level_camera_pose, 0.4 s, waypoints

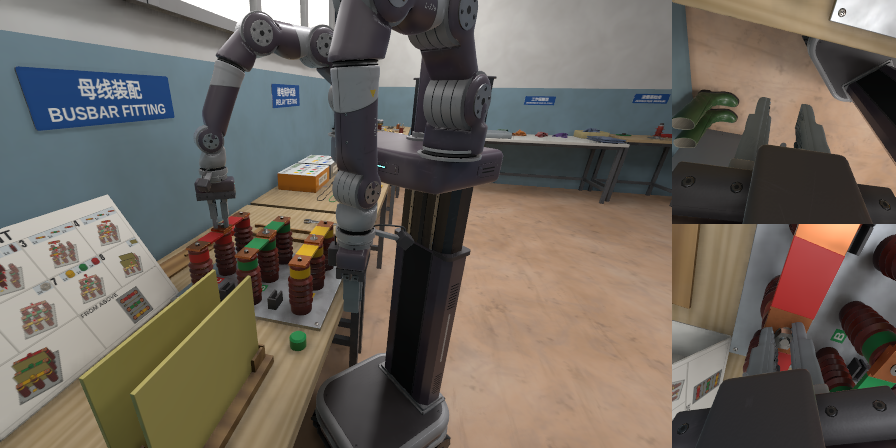R -314 334 796, 0 100 1, 96 0 26, 16. L 37 368 498, 0 100 0, 22 0 98, 27. Base. Camera 1351, 0 39 92, 100 -1 0
R422584449500600501596500526016 L509592375500600500522500598027 B500500500

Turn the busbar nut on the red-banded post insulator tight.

R422584449500600501597500525031
